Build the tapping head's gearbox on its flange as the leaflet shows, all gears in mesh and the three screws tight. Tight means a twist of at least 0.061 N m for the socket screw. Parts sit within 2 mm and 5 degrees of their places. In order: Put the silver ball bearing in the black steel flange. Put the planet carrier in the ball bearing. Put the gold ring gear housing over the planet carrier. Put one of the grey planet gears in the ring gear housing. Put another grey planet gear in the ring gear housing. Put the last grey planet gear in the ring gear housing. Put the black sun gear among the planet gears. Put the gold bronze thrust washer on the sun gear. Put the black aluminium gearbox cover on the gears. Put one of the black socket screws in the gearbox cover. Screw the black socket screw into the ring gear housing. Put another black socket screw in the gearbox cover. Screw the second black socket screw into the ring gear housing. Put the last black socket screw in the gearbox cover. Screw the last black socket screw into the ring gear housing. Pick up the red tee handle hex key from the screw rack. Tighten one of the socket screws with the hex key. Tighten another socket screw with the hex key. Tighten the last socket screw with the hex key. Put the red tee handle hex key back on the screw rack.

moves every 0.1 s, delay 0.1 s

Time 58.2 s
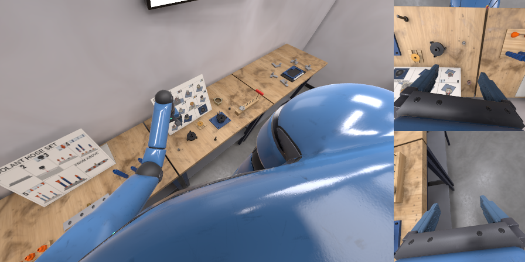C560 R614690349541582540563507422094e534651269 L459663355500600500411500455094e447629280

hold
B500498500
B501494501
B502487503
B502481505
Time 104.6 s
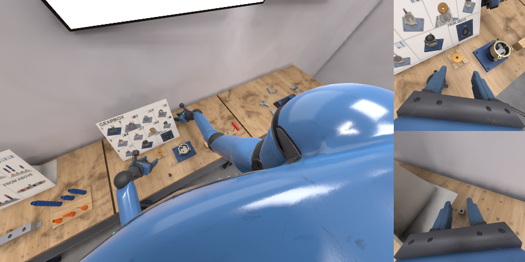C560 R454707406430561538548500588036e519637316 L427687315516576563597500475060e445649203

R500512501
R500510501
R500506500
hold
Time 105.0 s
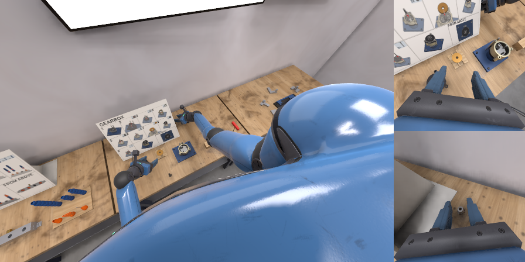C560 R454712406430561538547500588036e517633320 L427687315516576563597500475060e445649203

hold
R500499500500500500464
hold
hold
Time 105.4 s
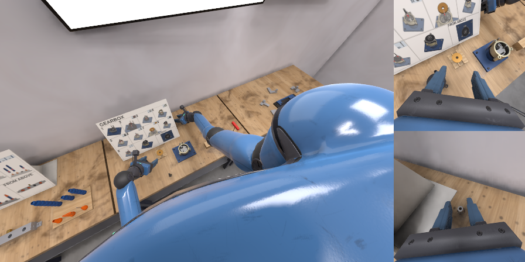C560 R454712407430561538548500588036e517633321 L427687315516576563597500475060e445649203

hold
hold
hold
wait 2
R500492500
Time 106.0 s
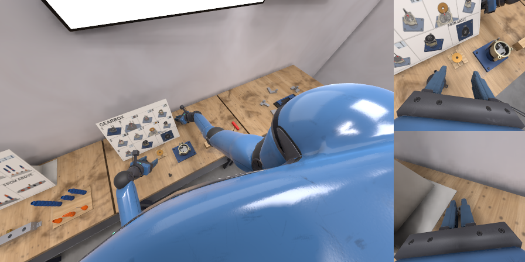C560 R454712406430561538548500588012e517633321 L427687315516576563597500475060e445649203

R503484499
R515483491
R527485482
R528485469
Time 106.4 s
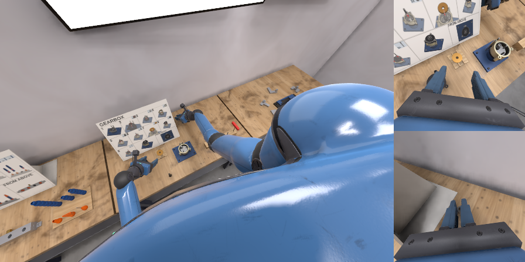C560 R456708406430561538547500588012e520638313 L427687314516576562597500475060e445649203

R522484458500501500500
R513483452500502500500
R506482451500502501500
R504482451500502501500
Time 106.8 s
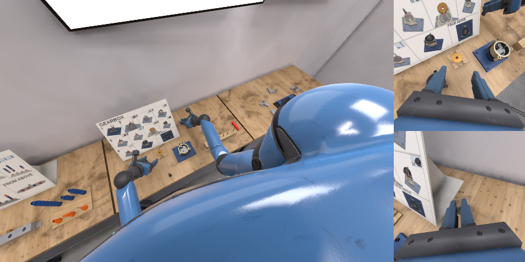C560 R466700388431562539549500587012e528648290 L426687315516576563597500475060e444649203

R503482451
R503481450500501501500
R504481451500502501500
R504482450500502501500
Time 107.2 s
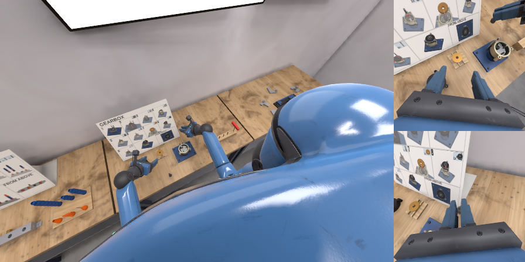C560 R468692367432561541552500586012e535651268 L427687315516576563597500475060e445649203

R503484450500502500500
R503488450500502500500
R504493453
R503502464500501501500
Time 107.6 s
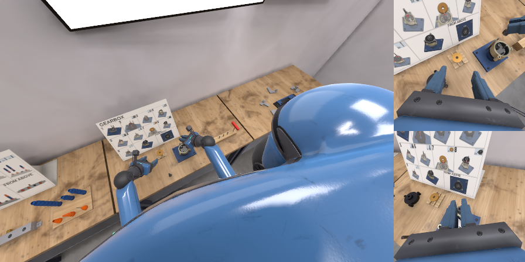C560 R469685345434561544555500583012e545648249 L427687315516576563597500475060e445649203

R502509477
R501510489
R500508497
R499505500
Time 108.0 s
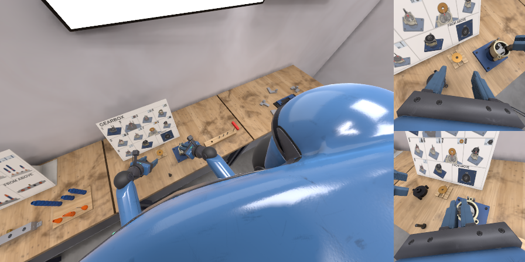C560 R470687334434561545556500583012e553645242 L427687315516576563597500475060e444649203

hold
hold
hold
R501504500
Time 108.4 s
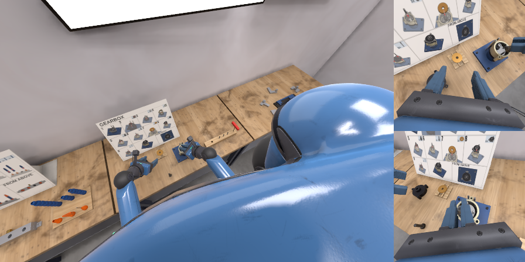C560 R470689334434561544556500583012e553645241 L427687315516576563597500475060e445649203

R501509500
R500512500
R500512500
R500510500
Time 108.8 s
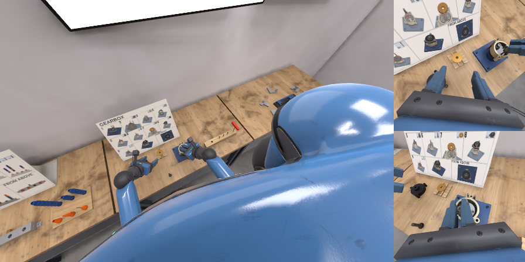C560 R470692334434561544556500583012e553645242 L427687315516576563597500475060e445649203

R500509500
R500507500
R500506500
hold
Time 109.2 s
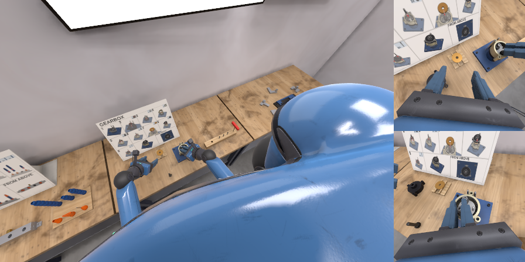C560 R470696334434561544556500583012e553645242 L427687315516576563597500475060e445649203

hold
hold
R500501500
R499500500499500499510
R499500500499500499506
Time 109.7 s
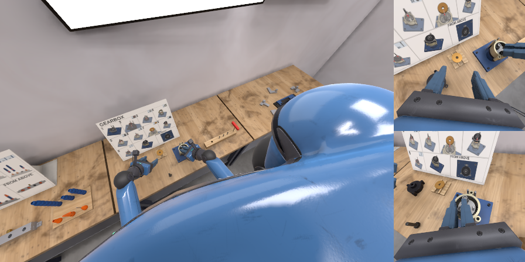C560 R470697334434560545556500583012e552645242 L427687315516576563597500475060e445649203

R500500500
hold
hold
hold
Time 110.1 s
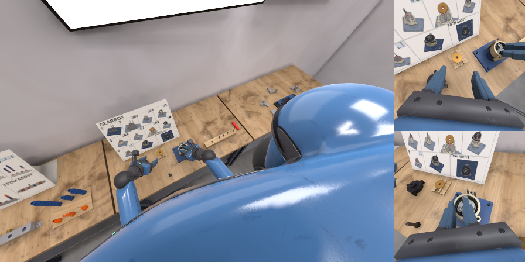C560 R470697334434561544556500583018e552645243 L427687315516576563597500475060e445649203

hold
hold
R500493500 L491504495500499500490
R502487502500501500540 L481508490500498500500
R515484511499504499540 L477509488500497500500
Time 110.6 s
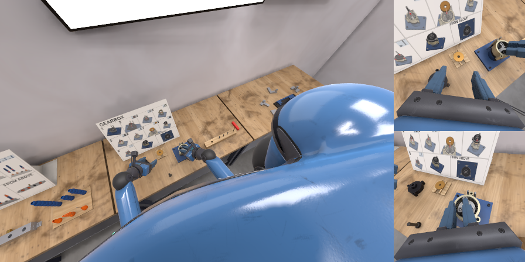C560 R470695334434561544556500583018e552645242 L424688313515576563597500476060e445649203

R530483521497508497540 L474510487500497500500
R539486527496510495540 L466514484501496500500
R543491530495511494540 L459517480501495500500
R544494532495511494528 L456518478500495501500
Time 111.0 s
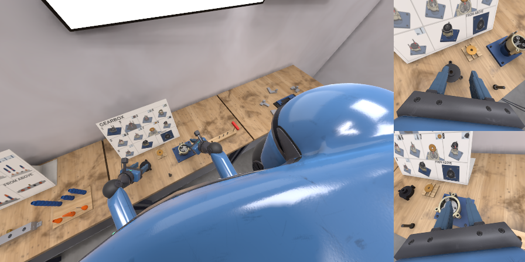C560 R481689341442565548564501577032e547645240 L413693308513576564598500480050e449649204

R544495532495511494500 L455518478500495501500
R543495531496511495500 L456518478500495500500
R539497528496511495500 L459518479500496500500
R528501519497508496500 L467515483500497501500
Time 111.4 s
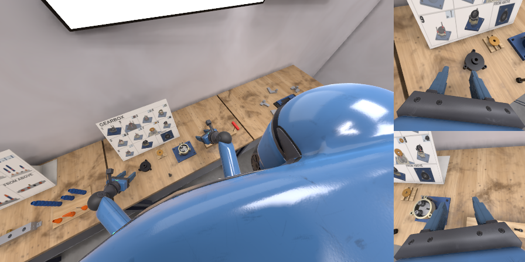C560 R503686356456574552577501564060e538648245 L391702297508575566599500488050e451650211

R517504511498505497500 L477512489500497501500
R508503505 L487509493
L494506497
L498503499
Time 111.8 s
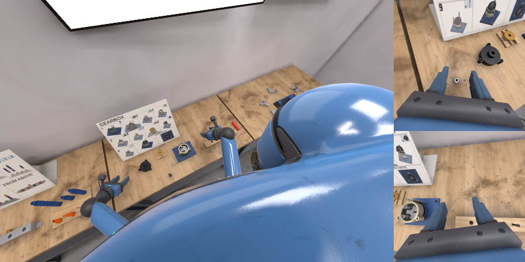C560 R509687360462576552581500559060e536649250 L382706293506575566600500491050e448651215

R500500500 L500502500
hold
L500500500
hold
hold
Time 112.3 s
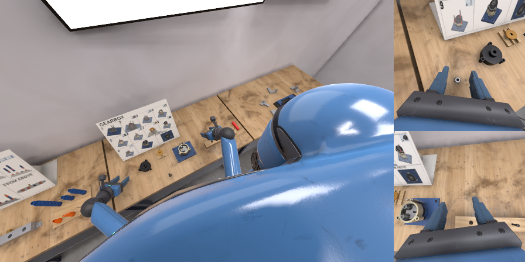C560 R509687360462577552581500559060e536649250 L381707293505575566600500492050e447651216

L500506499500500500486
L500511499
L499512500
L499510500
L500506499
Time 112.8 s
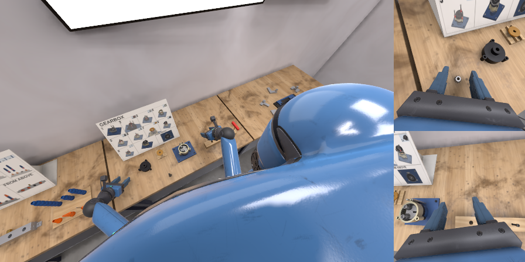C560 R509687360462577552581500559060e535649250 L381711293505575566600500491050e447651216

hold
hold
L500499500500500499464
hold
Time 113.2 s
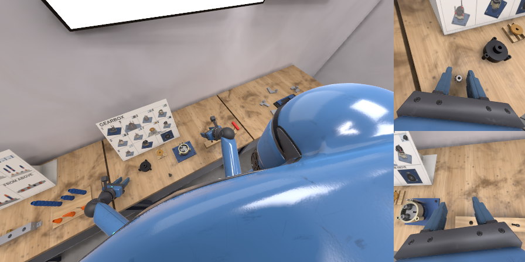C560 R509687360462577552581500559060e536649250 L381713293505575566600501492036e446651216

hold
hold
hold
hold
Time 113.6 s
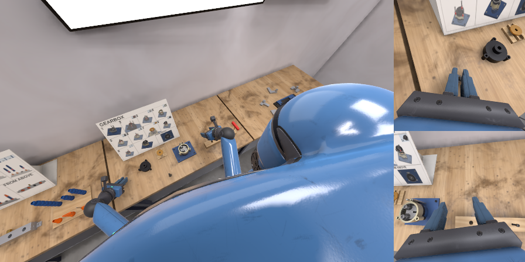C560 R509687360462577552581500559060e536649250 L381713293506575566600500492012e446651216

L500493500
L502485502
L515480508500502501500
L529480515500505500500
L540484520501506500500
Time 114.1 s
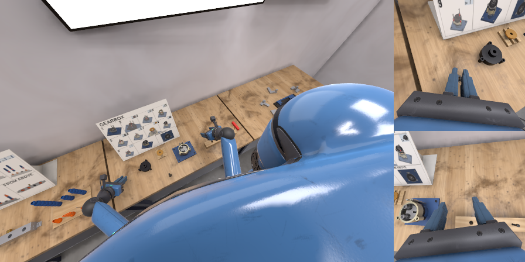C560 R510687360462577552581500559060e536649250 L384707294506575566600500490012e448650215

L545488524501507500500
L547490525500508500500
L547491525500508499500
L546491524501508499500
